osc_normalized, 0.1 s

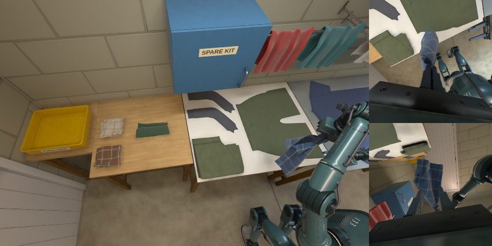R 417 -63 219, 0 100 -4, -100 0 -1, 36. L 424 167 454, -1 1 -100, -57 -82 0, 2. Base. Camera 193 757 1080, 49 -5 -87, -7 -100 2

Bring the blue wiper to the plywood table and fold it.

[0.000, 0.000, 0.000, 0.000, 0.000, 0.000, 0.34, 0.000, 0.000, 0.000, 0.000, 0.000, 0.000, 1.00, 0.000, 0.000, 0.000]
